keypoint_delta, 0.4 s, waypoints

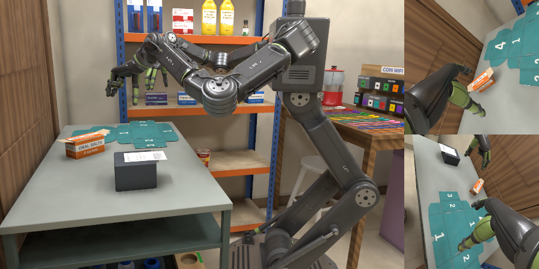R -189 159 1416, 1 100 0, -49 0 -87, 96, tips 15 -12 123, 23 106 124, 6 106 125, -10 40 66, -21 39 60. L -266 165 1086, -25 96 -9, 82 16 -55, 96, tips 15 12 123, 23 -106 124, 6 -106 125, -10 -40 66, -21 -39 60. Base. Camera 372, 0 26 97, 100 -2 0

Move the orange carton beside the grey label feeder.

R498500493501498502501500502t500500500i500500500m500500500r499500501l500500500 L498502493501500502501499502t500500500i499500500m499500500r500500500l500500500 B500501501
